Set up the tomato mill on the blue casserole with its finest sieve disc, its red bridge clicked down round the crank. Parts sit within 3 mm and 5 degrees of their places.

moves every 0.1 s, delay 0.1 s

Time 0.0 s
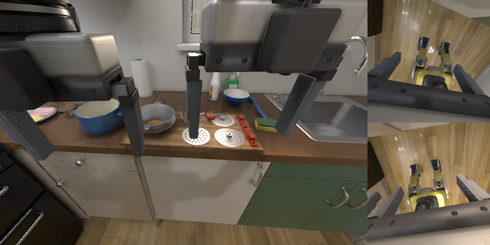C536 R519527284500600500600500505110e590485278 L471532279500600500600500505110e401485262

hold
R500497500 L500497500
R500490500e500491500 L500490500e500491500
R500482500e500482500 L500482500e500482500
R500476500e500477500 L500476500e500477500
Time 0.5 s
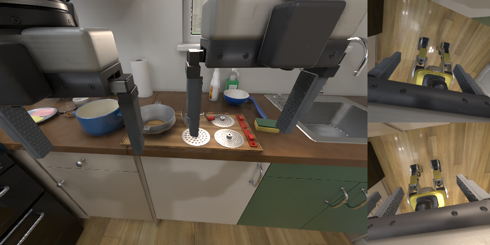C536 R519526284500600500600500505110e590486277 L471531279500600500600500505110e401486262

R500477500e500478500 L500476500e500478500
R500480500e500479500 L500480500e500479500
R500487500e500483501 L500488500e500483500
Le499492500
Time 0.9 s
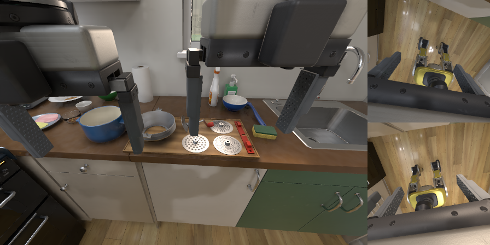C536 R519526284500600500600500505110e590486277 L471531279500600500600500505110e401486262

hold
R500501500
hold
hold
B500500503
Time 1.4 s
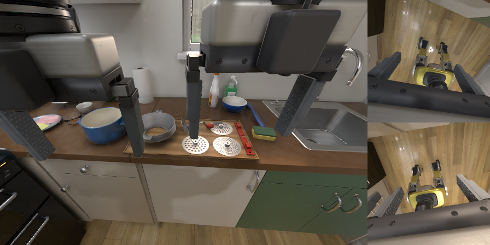C536 R519527284500600500600500505110e590485278 L471532279500600500600500505110e401485262

B500500512
B500500526
B500500541
L499500499 B500500554
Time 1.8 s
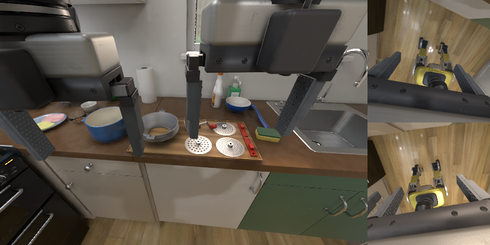C536 R519527284500600500600500505110e590485278 L471532279500600500600500505110e401485262

R499500500 B500500563
B500500570
R499500500 B500500573
B500500573
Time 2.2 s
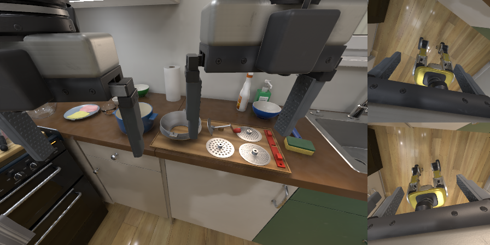C536 R519527284500600500600500505110e590485278 L471532279500600500600500505110e401485262

B500500570
B500500564
B500500555
B500500543
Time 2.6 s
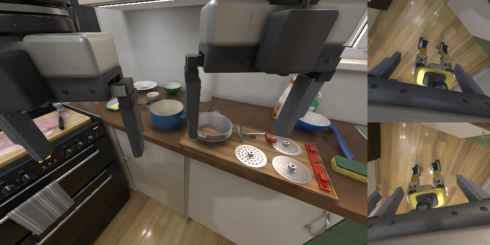C536 R519527284500600500600500505110e590485278 L471532279500600500600500505110e401485262

B500500529
R501500500 B500500515
L501500501 B505500503
B516500498
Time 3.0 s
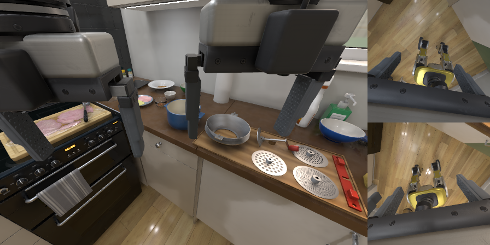C536 R519527284500600500600500505110e590485278 L471532279500600500600500505110e401485262

R501500502 B531500497
B544500497
B554500496
L500500501 B560500495
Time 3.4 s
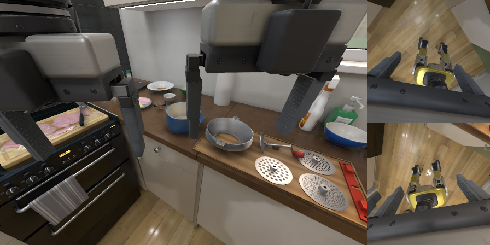C535 R519527284500600500600500505110e590485278 L471532279500600500600500505110e401485263

R500500500 B562499495
B559499495
B552500496
B541500497
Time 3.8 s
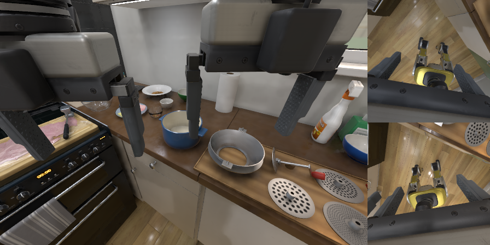C536 R519527284500600500600500505110e590485277 L471532279500600500600500505110e401485262

B528500498
B514500499
hold
hold
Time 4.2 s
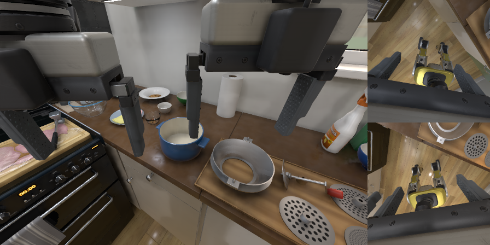C536 R519527284500600500600500505110e590485277 L471532279500600500600500505110e401485262

hold
hold
hold
hold
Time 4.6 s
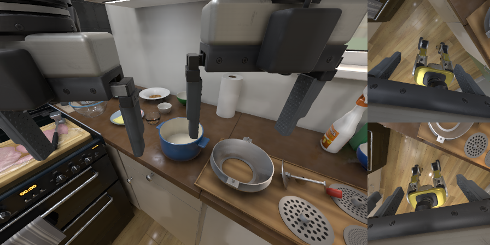C536 R519527284500600500600500505110e590485278 L471532279500600500600500505110e401485262

hold
R505504502500501501460 L492500499
R512510505500503503460 L483500497
R521518508500507505460 L472500495
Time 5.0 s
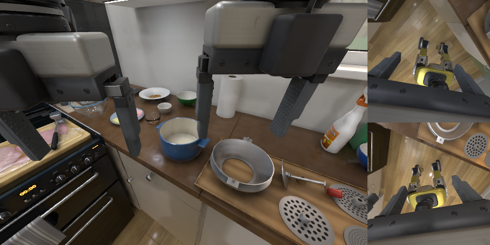C536 R520528284499600500600501504077e591486278 L469532279500600500600500505110e400486262

R529523510500509507475 L465500494
R534528513500510508500 L469500495e476516481
R536530514501511509500 L478500496
R537531514501512509500e542538471 L489500498
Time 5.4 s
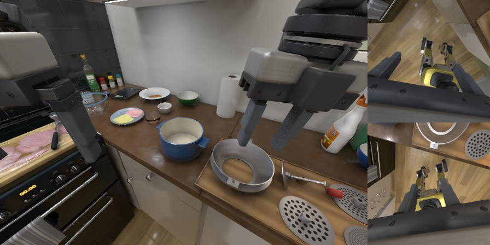C536 R533539289488599501599512490045e606497274 L456532277501600500600499505110e390493255

R537531515502512509500e538538466
R537531516502511509500
R537531516503511509500 L500500500
R536531516503512508500
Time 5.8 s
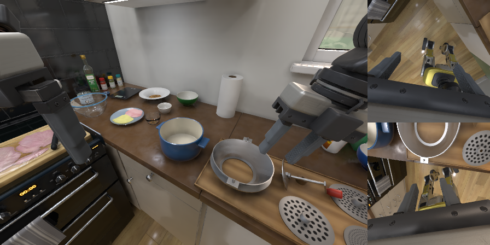C536 R549552295475597507593526474045e622514260 L454532276500600500600500505110e388494253

R536531516503512508500
R535532516504512508500
R535533516504511508500
R532531516504511507500
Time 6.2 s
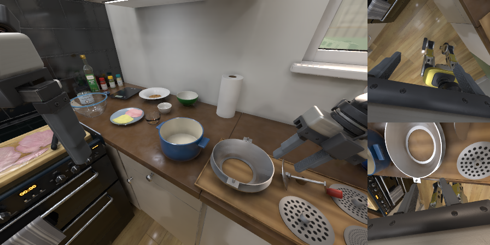C536 R564566302465592517583539460045e630530243 L454532276500600500600500505110e388494253

R528529515504510506500
R518524511503506504500
R509518507
R503509504
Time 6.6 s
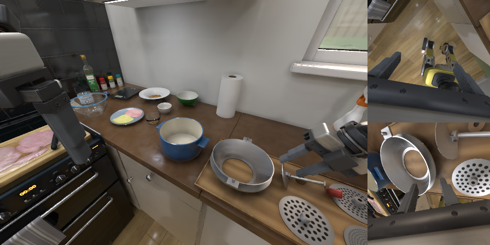C536 R574578308460588525575547453045e631536231 L454532276500600500600500505110e388494253

hold
R500500500
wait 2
R499504504
R497509507
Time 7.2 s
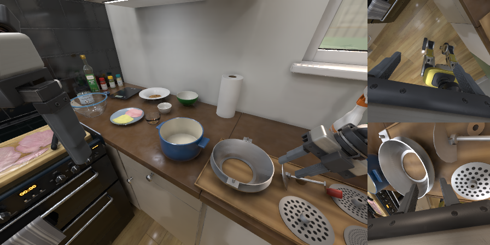C536 R574579308460588525575547454045e631536231 L454532276500600500600500505110e388494253

R494515508
R492519508
R490522507
R490521507
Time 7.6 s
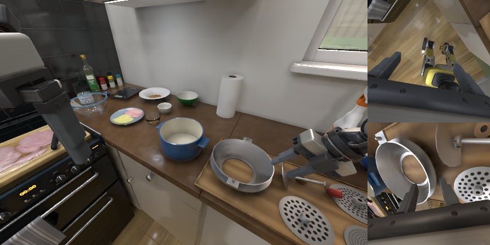C536 R572585312460588525575547453045e631534236 L454532276500600500600500505110e388494253

R492516505
R496511503
R498505501
hold
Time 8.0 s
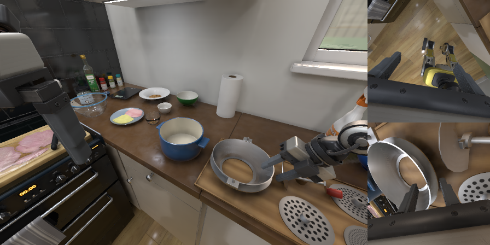C536 R569592314460588525575547454045e630534240 L454532276500600500600500505110e388494253

R500500500
R500500500500500500460
R500500500500500500460
R500500500500500500464
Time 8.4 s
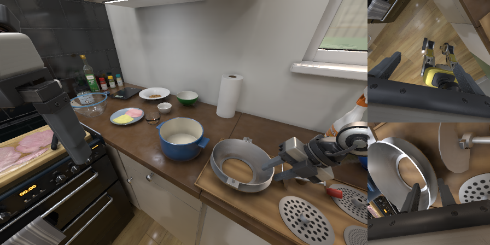C536 R569592314460588525575547454021e630533241 L454532276500600500600500505110e388494253

hold
hold
hold
R501492500500501500500
R501483500500503500500
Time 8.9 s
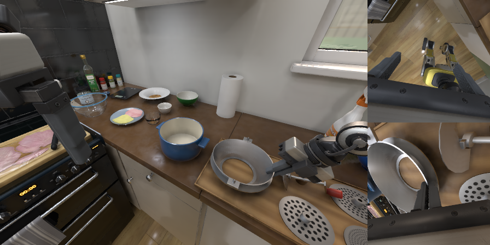C536 R569592314460588525575547453004e630533241 L454532276500600500600500505110e388494253

R499470502501509500500
R497461503501514501500
R490458505501517501500
R482461507501518501500
